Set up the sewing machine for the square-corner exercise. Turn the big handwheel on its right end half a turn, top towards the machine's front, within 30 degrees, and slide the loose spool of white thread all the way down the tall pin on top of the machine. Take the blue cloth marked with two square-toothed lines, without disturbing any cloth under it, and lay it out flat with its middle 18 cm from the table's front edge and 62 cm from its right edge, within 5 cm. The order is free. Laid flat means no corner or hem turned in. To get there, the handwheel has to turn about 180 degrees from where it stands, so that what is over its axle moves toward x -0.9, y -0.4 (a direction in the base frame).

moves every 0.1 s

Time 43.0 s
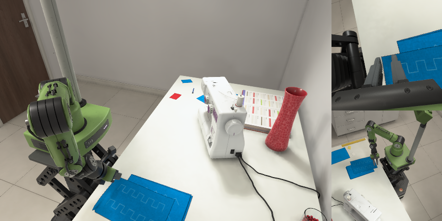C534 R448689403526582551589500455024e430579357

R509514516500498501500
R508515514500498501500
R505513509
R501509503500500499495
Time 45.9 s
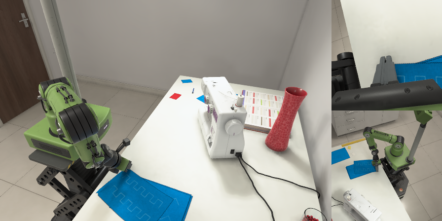C534 R459693420530582549585501448001e444588363

R518499526499505500500
R518499526500506500500
R519499525500506500500
R520498523500506499500
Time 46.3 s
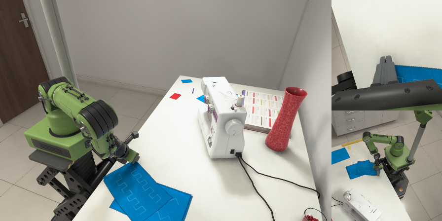C534 R467693431533582546581501441001e455590372

R521499522500506499500
R522499522500506500500
R522499522500506500500
R523498521500506500500
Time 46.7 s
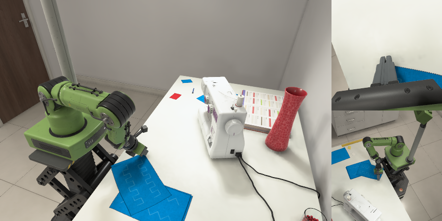C534 R477693441537582543575501434001e465590384

R524498520500506500500
R525498519500506499500
R524499518500506499500
R525499517500506500500
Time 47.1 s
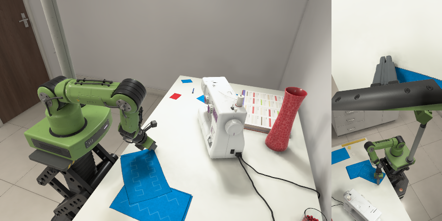C534 R488693449541582540569500428001e472587399

R526498517500506500500
R526498516500506500500
R526499515500506500500
R526499514500506500500
